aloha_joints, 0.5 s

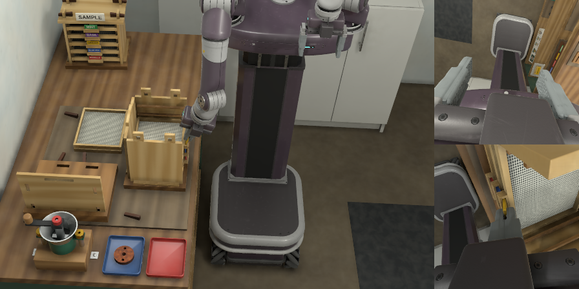R joints 3 47 22 98 -36 32 33, 375 -277 149, -25 -30 -92, 0 -95 31, 3. L joints -26 -15 21 125 0 50 26, 274 87 413, 0 0 -100, 0 -100 0, 94. Torso joints 905. Base. Camera 1657 -195 1457, -69 0 -72, -3 100 3
[-0.446, -0.268, 0.361, 2.184, 0.000, 0.866, 0.446, 1.00, 0.059, 0.813, 0.389, 1.715, -0.628, 0.561, 0.570, 0.03, 0.905, 0.000, 0.000, 0.000]

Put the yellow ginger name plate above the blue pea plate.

[-0.446, -0.268, 0.361, 2.184, 0.000, 0.866, 0.445, 1.00, 0.193, 0.810, 0.339, 1.776, -0.349, 0.424, 0.159, 0.00, 0.905, 0.000, 0.000, 0.000]
